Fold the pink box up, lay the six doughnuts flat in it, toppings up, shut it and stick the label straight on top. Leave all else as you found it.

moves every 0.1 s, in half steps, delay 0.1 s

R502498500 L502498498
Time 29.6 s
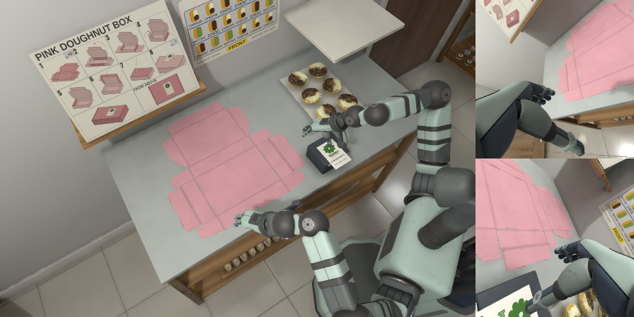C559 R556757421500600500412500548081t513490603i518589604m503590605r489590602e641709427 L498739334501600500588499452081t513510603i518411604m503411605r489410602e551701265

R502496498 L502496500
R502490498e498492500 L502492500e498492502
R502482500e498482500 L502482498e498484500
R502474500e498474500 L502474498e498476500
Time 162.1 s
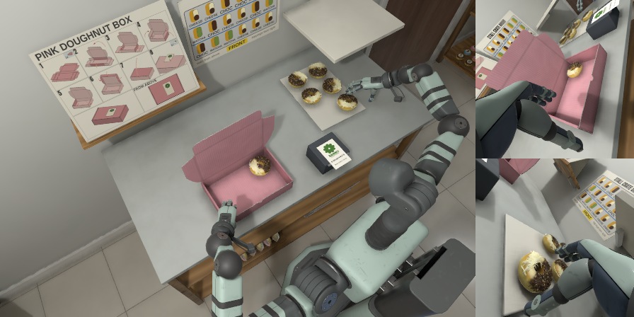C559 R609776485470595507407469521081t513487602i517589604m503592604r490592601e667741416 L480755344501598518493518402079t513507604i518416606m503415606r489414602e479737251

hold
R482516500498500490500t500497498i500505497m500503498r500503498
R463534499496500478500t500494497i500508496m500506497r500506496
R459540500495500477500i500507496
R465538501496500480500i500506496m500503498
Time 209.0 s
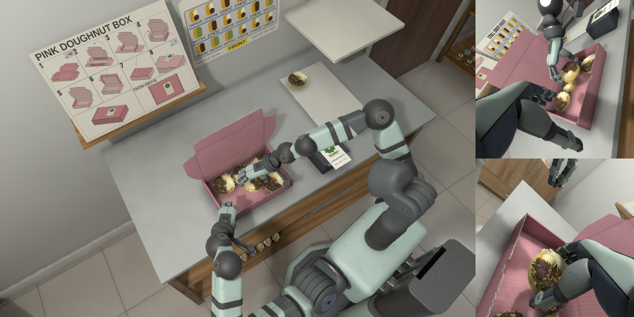C559 R497770384490599499401490490073t511496604i517581605m503582605r489581602e591701404 L480755344501598518493518402079t513507604i518416606m503415606r489414602e479737251

R507530496
R512562491500498500500
R511566492
R507556494
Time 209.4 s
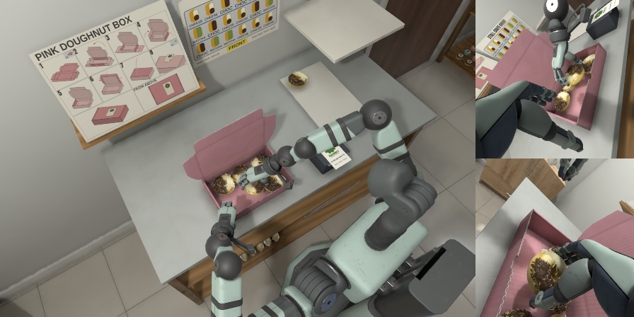C559 R498777383490599499401490489073t511496604i517581605m503582605r489581602e590703405 L480755344502598518493518402079t513507604i518416606m503415606r489414602e479737251

R506548499
R504542499
R505528497
R507514494
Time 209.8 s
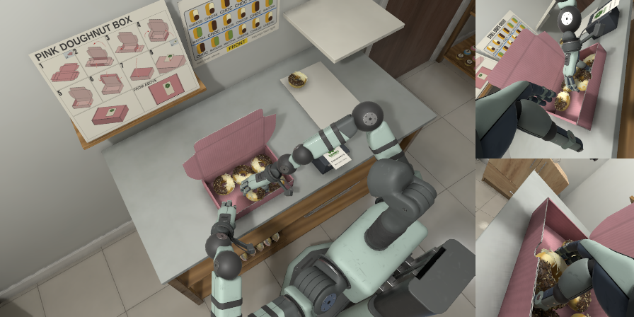C559 R498788383490599499401490489073t511496604i517581605m503582605r489581602e586708407 L480755344502598518493518402079t513507604i518416606m503415606r489414602e479737251

R509506492
R507500492
R505498495
hold
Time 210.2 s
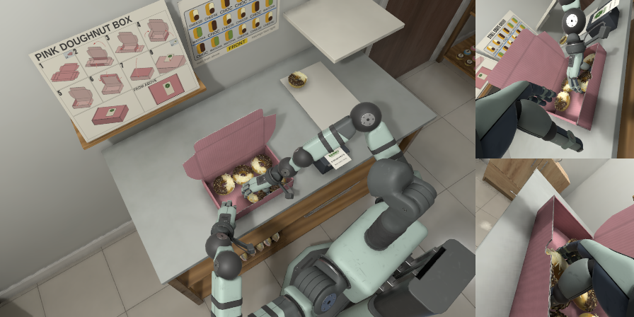C559 R499791381490599499401490489072t511497604i517581605m503582605r489581602e585708407 L480755344502598518493518402079t513507604i518416606m503415606r489414602e479737251

hold
hold
Rt503497500i500503500m501503500r500505500
Rt503493499i500507499m501507500r500510500
Rt503489498i500509498m501512499r500513498
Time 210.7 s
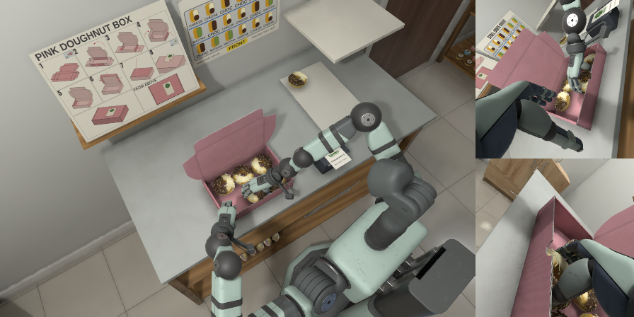C559 R499791381490599499401490489077t512494604i517583605m503584605r489584602e585708407 L480755344502598518493518402079t513507604i518416606m503415606r489414602e479737251

Rt502491497m500510498r500507499
Rt500496499m500503499r500502499
Rt499501501m500499500r500499500
R504478499
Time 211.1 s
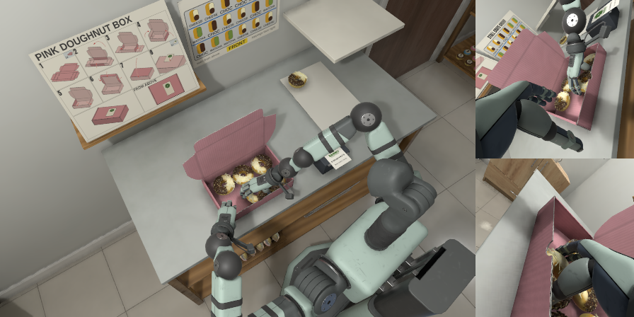C559 R499791381490599499401490489081t514485602i518591603m504594604r489593601e585708407 L480755344502598518493518402079t513507604i518416606m503415606r489414602e479737251

R508442500
R513418503m500499500e538468494
R515414505498502500500
R523432520496510501500t500501500
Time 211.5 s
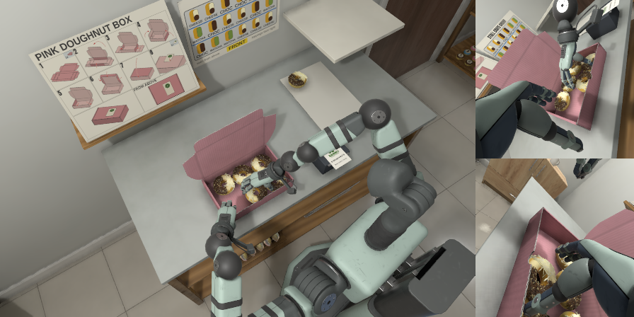C559 R501778382490599499401490489081t513487602i517591603m504592604r489592601e590703406 L480755344502598518493518402079t513507604i518416606m503415606r489414602e479737251

R538456543494522501500
R549474561492532502500
R555482568492536502500
R555484568492536502500
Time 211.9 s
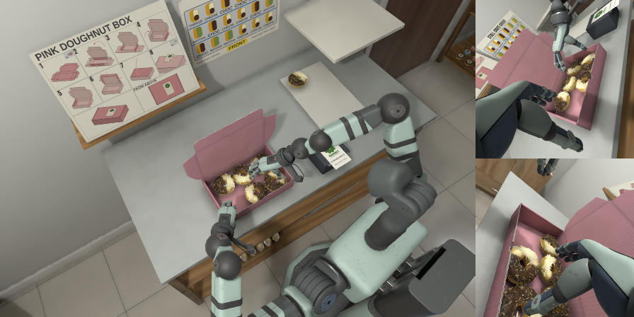C559 R509769392488599496401489508081t513488602i517591603m504592604r489592601e602699407 L480755344502598518493518402079t513507604i518416606m503415606r489414602e479737251

R553484569490534502500
R553486569490536502500
R555488568492536502500
R554490564494536501500e549508510
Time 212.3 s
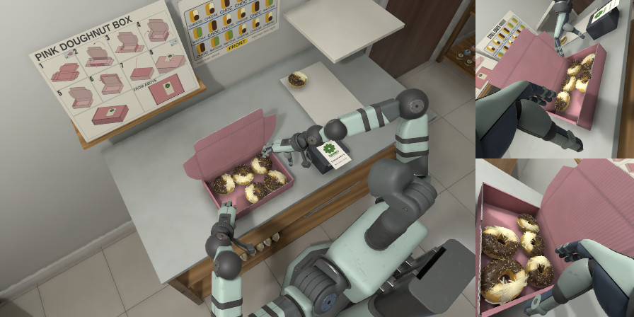C559 R521766407485599493407489535081t513488602i517591603m504592604r489592601e616699410 L480755344502598518493518402079t513507604i518416606m503415606r489414602e479737251

R551496561496536501500
R549504557496536503500
R548506553498536502500
R549508551500536502500
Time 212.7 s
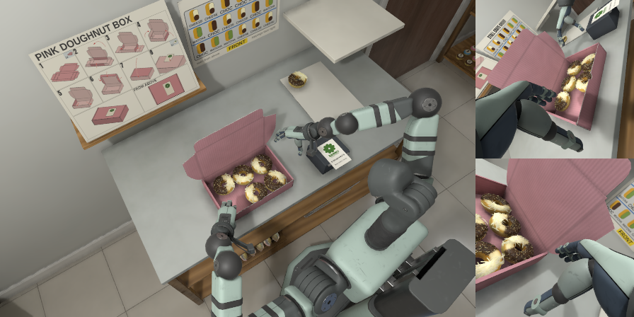C559 R531766420481598494421489560081t513488602i517591603m504592604r489592601e626700412 L480755344502598518493518402079t513507604i518416606m503415606r489414602e479737251

R548508553500538502500
R544502556501538504500
R537494562503536504500
R531488569507536503500
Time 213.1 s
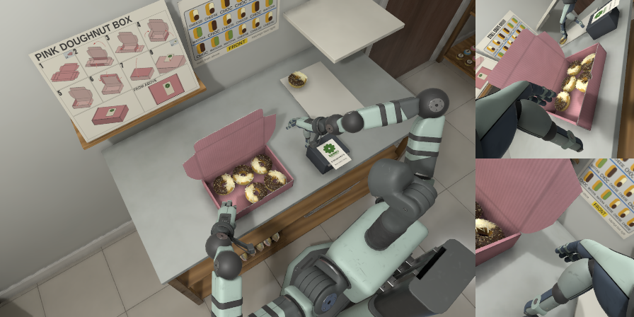C559 R542766435478597501444487582081t513488602i517591603m504592604r489592601e631700411 L480755344502598518493518402079t513507604i518416606m503415606r489414602e479737251

R526484576509536504500
R520488578511534506500
R521500579511534504500e476506511
R521508579509536504500
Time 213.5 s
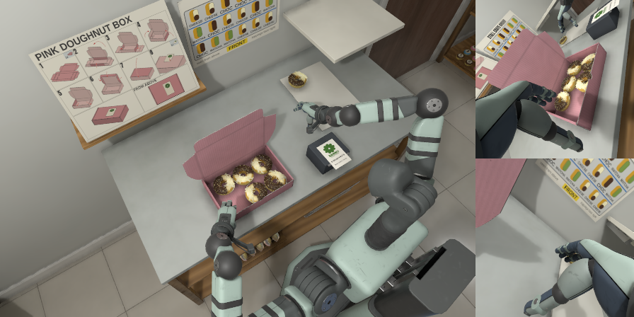C559 R546764450476596512465480591081t513488602i517591603m504592604r489592601e630699411 L480755344501598518493518402079t513507604i518416606m503415606r489414602e479737251

R521508579511536504500
R520508578511536504500
R520508578511536506500
R521514579511534506500
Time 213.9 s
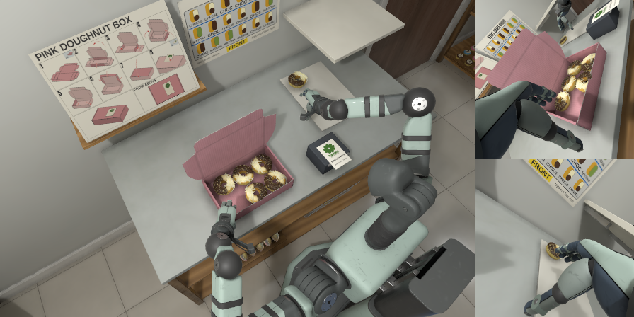C559 R551767471479594527495471596081t513488602i517591603m504592604r489592601e620702414 L480755344501598518493518402079t513507604i518416606m503415606r489414602e479737251

R521522579511534504500
R516530578511532504500
R510534578511526504500
R502534579509518502500
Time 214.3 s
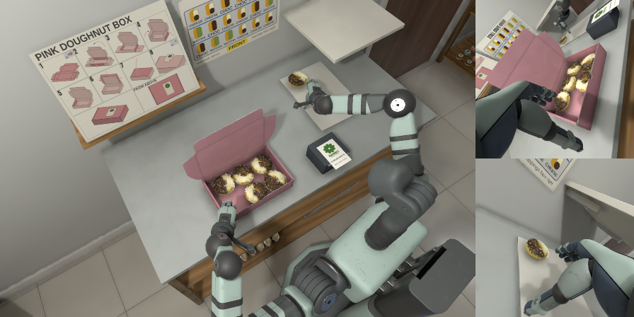C559 R554772487484591537516465592081t513488602i517591603m504592604r489592601e612706417 L480755344501598518493518402079t513507604i518416606m503415606r489414602e479737251

R494528581508508500500
R488524580508502498500
R486524581508500498500
R488518562508498498500
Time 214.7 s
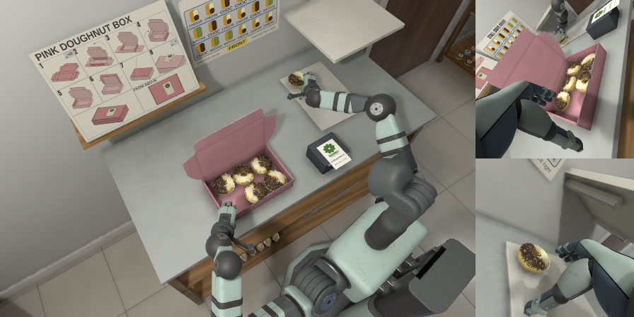C559 R552778505486589543522460589081t513488602i517591603m504592604r489592601e602716421 L480755344501598518493518402079t513507604i518416606m503415606r489414602e479737251

R496508527
R501498504
R504496497500500502500
hold
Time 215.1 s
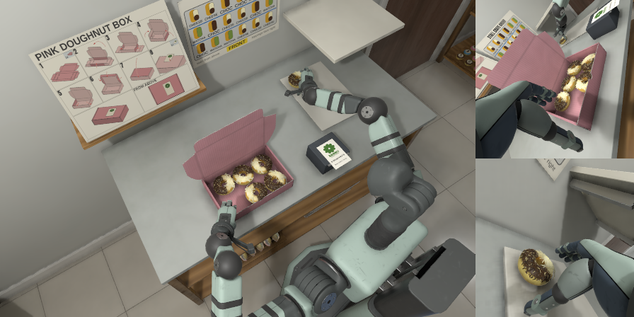C559 R551780511487588546521457588081t513488602i517591603m504592604r489592601e597722423 L480755344501598518493518402079t513507604i518416606m503415606r489414602e479737251

R498502509496500501500t500496498i500504498m500504498r500503498
R493508526492500502500t500494496i500506496m500506496r500506497
R490510539488500502500t500494497m500505497r500505497
R489510543487500505500
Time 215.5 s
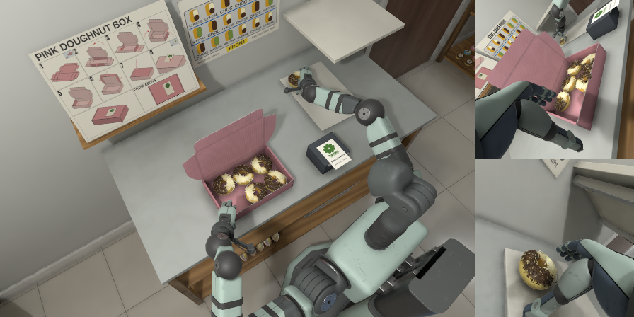C559 R550781515486590542522461590081t513483600i518595601m504596602r489596599e596724423 L480755344501598518493518402079t513507604i518416606m503415606r489414602e479737251

R491512537487500505500
R497514527486502503500
R502514520487502505500
R500514512485498507500
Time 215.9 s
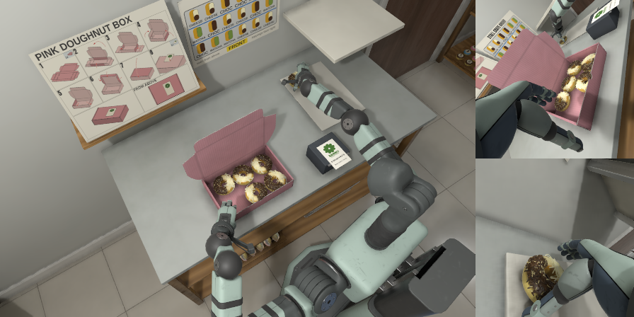C559 R548785522484593532523472593081t513481599i518597599m504597601r489598598e587738424 L480755344501598518493518402079t513507604i518416606m503415606r489414602e479737251

R497512507485498507500
R500512500484500503500
R509510496
hold
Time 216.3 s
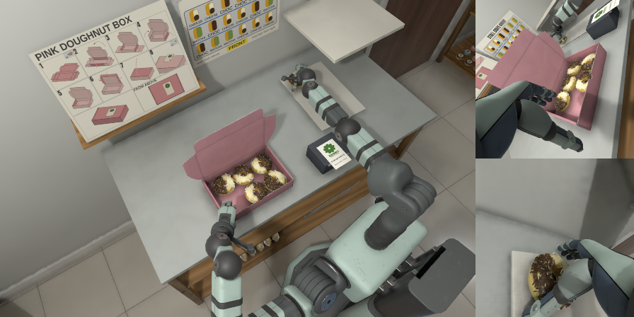C559 R547788523481596521523484596081t513481599i518597599m504597601r489598598e584751424 L480755344502598518493518402079t513507604i518416606m503415606r489414602e479737251

hold
R505498497500500500500
hold
Rt495498499i500493504m500489504r500489505
R504498497t496506503i500488505m500487504r500484505
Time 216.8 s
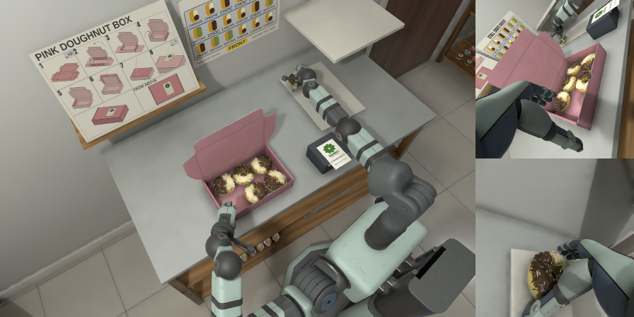C559 R548788523480596520523484596081t513481599i518597599m504597601r489598598e584751424 L480755344502598518493518402079t513507604i518416606m503415606r489414602e479737251

Rt498514505i500487504m500487503r500486503
Ri500490503m500492502r500492501
Rt501511503m500495501
Rt501507501
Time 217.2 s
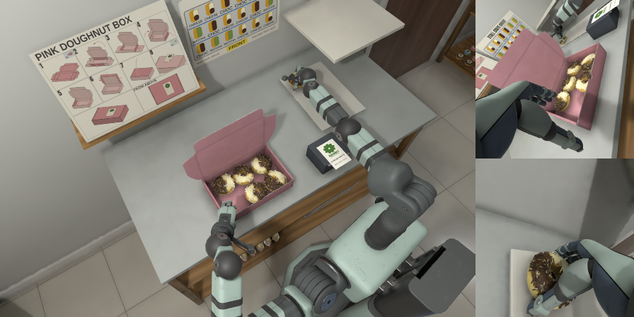C559 R548788524480596520523484596078t510492603i517583605m504583605r489581602e584751424 L480755344502598518493518402079t513507604i518416606m503415606r489414602e479737251

Rr500499500
hold
hold
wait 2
R511490494506502501500e502448498
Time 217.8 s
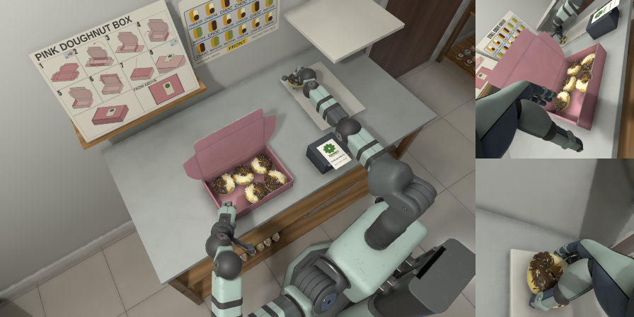C559 R548788524480596521523484596073t511497604i517582605m504582606r489581602e584751424 L480755344502598518493518402079t513507604i518416606m503415606r489414602e479737251

R510482480512502498500e504406491
R505476464515500495500t500502501e521404492
R508480451515498495500e538412494
R512484438513498495500e543418491
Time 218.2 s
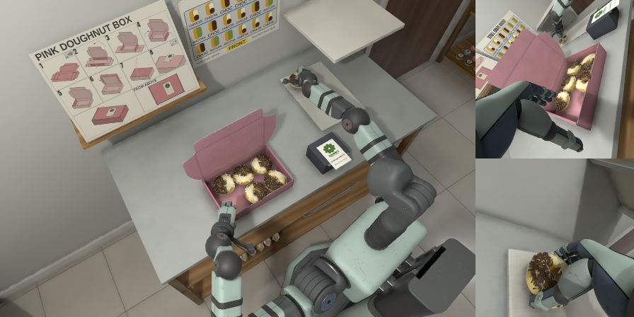C559 R549785519482594529523475594073t511496604i517582606m504582606r489580602e587734423 L480755344502598518493518402079t513507604i518416606m503415606r489414602e479737251

R516480427509500496500t500502500
R519470423506500499500
R518464419500500500500
R517460417496498499500
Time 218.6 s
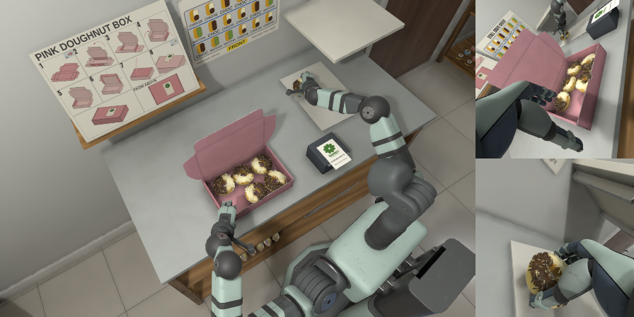C559 R552779504483592536522468592073t511497604i517582606m504582606r489580602e596716419 L480755344502598518493518402079t513507604i518416606m503415606r489414602e479737251

R510464418494492499500
R503474418494484499500
R497484417491474498500
R489488417491468496500
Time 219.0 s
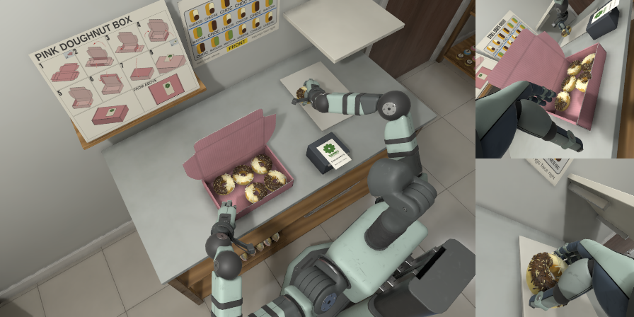C559 R553772485481593531514471595073t511497604i517582606m504582606r489580602e606703413 L480755344502598518493518402079t513507604i518416606m503415606r489414602e479737251

R487492417493466495500
R484494415493464495500
R485492417491464496500
R487492417491464496500
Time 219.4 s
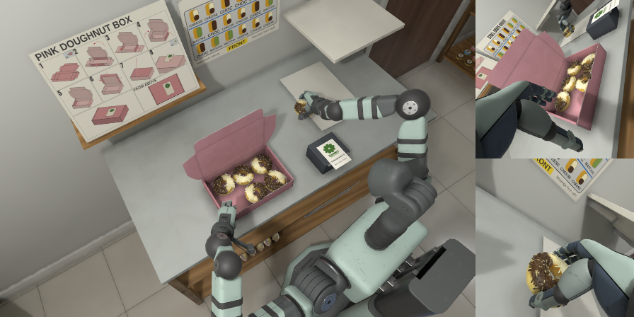C559 R549770466478595520487477596073t511497604i517582606m504582606r489580602e616696408 L480755344502598518493518402079t513507604i518416606m503415606r489414602e479737251

R487492417491464496500
R484492415491464496500e535494493
R485492417493464497500
R485492417493466497500
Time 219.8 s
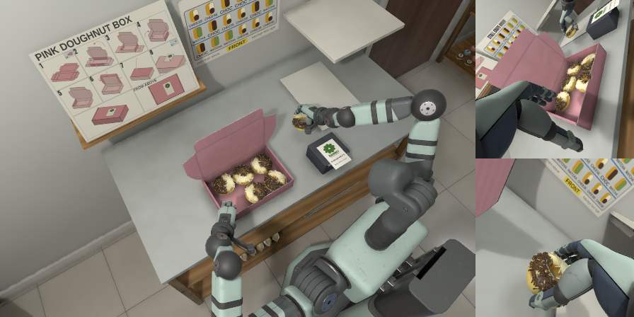C559 R545769447477597508460483590073t511497604i517581606m504582606r489580602e624694405 L480755344502598518493518402079t513507604i518416606m503415606r489414602e479737251

R482490422493466497500
R475492428495464495500
R466490436497464496500
R460492443500464498500
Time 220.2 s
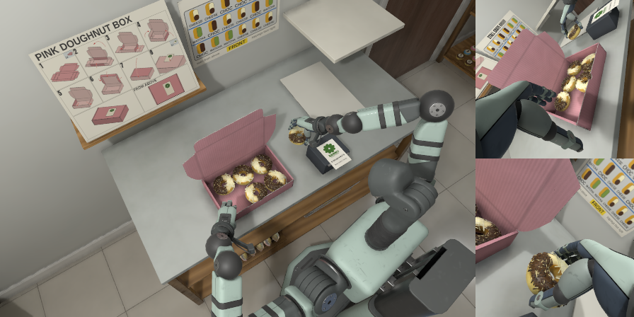C559 R540767430479598499437488577073t511497604i517581606m504582606r489580602e628693403 L480755344501598518493518402079t513507604i518416606m503415606r489414602e479737251

R456490448500464498500
R456490448500464498500
R454492446502464498500
R452494445504464497500
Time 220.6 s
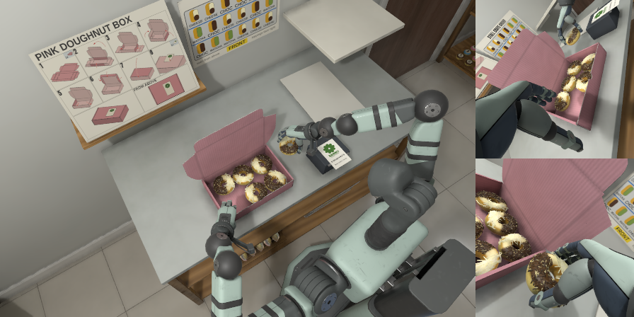C559 R530765418482598493418489557073t511497604i517581606m504582606r489580602e624692403 L480755344502598518493518402079t513507604i518416606m503415606r489414602e479737251

R443496440504468497500
R434502436504472499500
R429508433506472499500
R427510432508472498500e424508487
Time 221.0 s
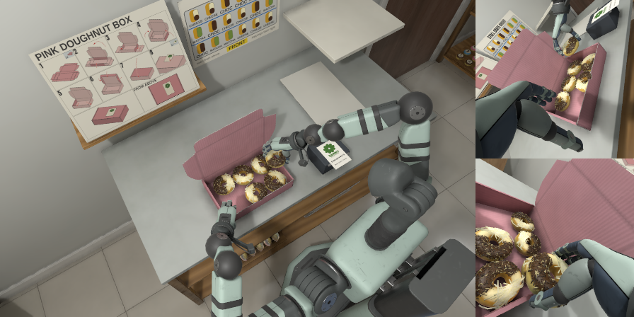C559 R516766405486599493407489535073t511497604i517581606m504582606r489580602e613692401 L480755344501598518493518402079t513507604i518416606m503415606r489414602e479737251

R427508432506474501500
R427508433506474501500
R425508432508472500500
R424508430508472500500
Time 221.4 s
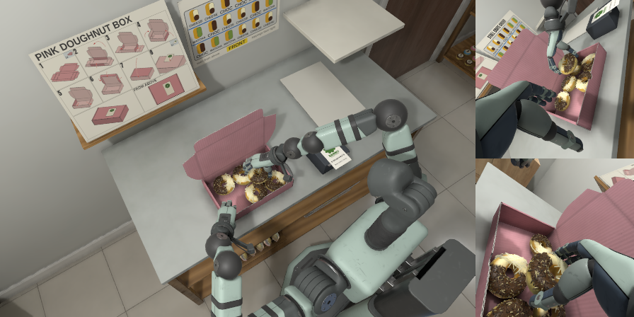C559 R497768388488599496401489511073t511497604i517581606m504582606r489580602e592694395 L480755344501598518493518402079t513507604i518416606m503415606r489414602e479737251

R427510432508474498500
R427508433506474499500
R449504453504482501500
R481500479
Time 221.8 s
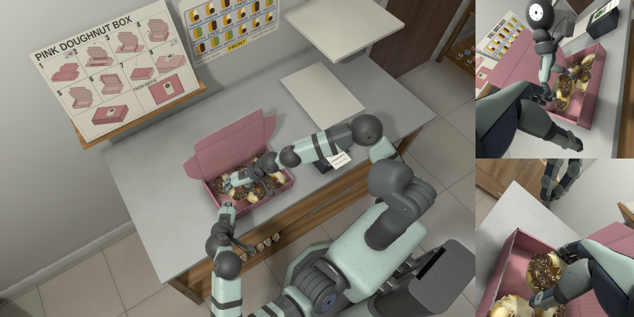C559 R481770375490600499401490493072t511497604i517581606m504582606r489580602e577699387 L480755344502598518493518402079t513507604i518416606m503415606r489414602e479737251

R502498498
hold
R504498501500500500500
hold
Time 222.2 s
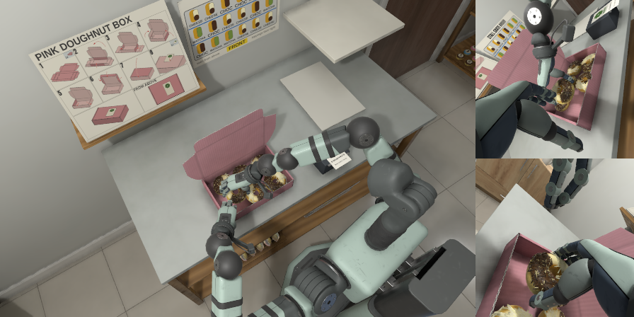C559 R481770374489599499401489493072t511497604i517581606m504582606r489580602e577700387 L480755344501598518493518402079t513507604i518416606m503415606r489414602e479737251

hold
hold
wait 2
R502530498
R503560493
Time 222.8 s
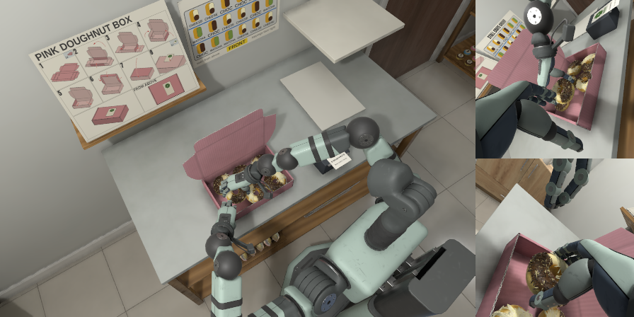C559 R481770374490599499401490492072t511497604i517581606m504582606r489580602e577700387 L480755344502598518493518402079t513507604i518416606m503415606r489414602e479737251

R498566490
R494556489
R494546491
R499536494
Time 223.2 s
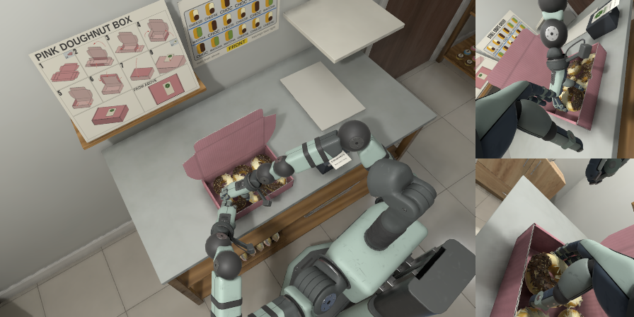C559 R480784372490599499401490492072t511497604i517581606m504582606r489580602e572705388 L480755344502598518493518402079t513507604i518416606m503415606r489414602e479737251

R505522495
R509512494
R509504492
R506500491
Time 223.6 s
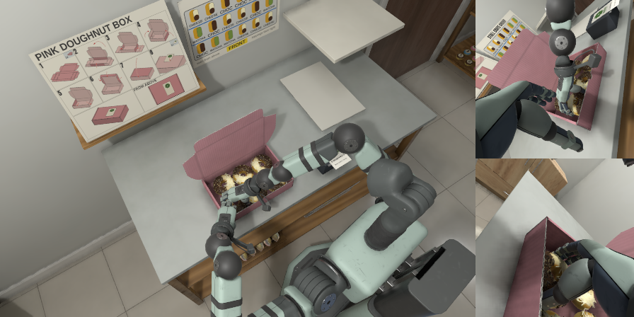C559 R480790371490599499401490493072t511497604i517581606m504582606r489580602e569707388 L480755344502598518493518402079t513507604i518416606m503415606r489414602e479737251

R505498495500498500500
hold
hold
hold
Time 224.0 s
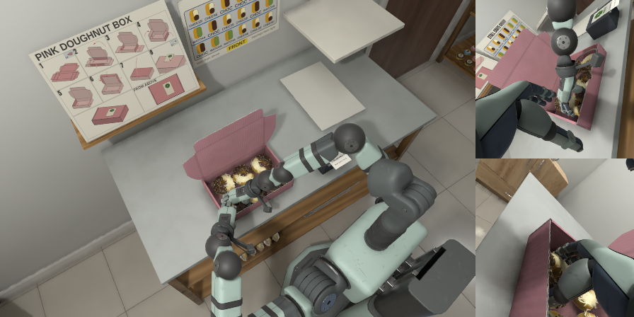C559 R481790370490599499401490492072t511497604i517581606m504582606r489580602e570707388 L480755344502598518493518402079t513507604i518416606m503415606r489414602e479737251

Rt502497501i500503500m500503500r500505500
Rt502493500i500508499m499508500r500507500
Rt503490497i500511497m499512498r500510499
Rt502492497i500507498
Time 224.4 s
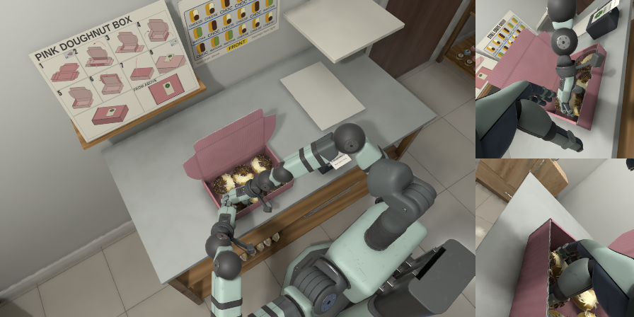C559 R481790370490599499401490492081t512492604i517586605m503586606r489585602e570707388 L480755344502598518493518402079t513507604i518416606m503415606r489414602e479737251

Rt500495498i500502499m500503499
Rt499500500m501499500
R504480499
R508448500
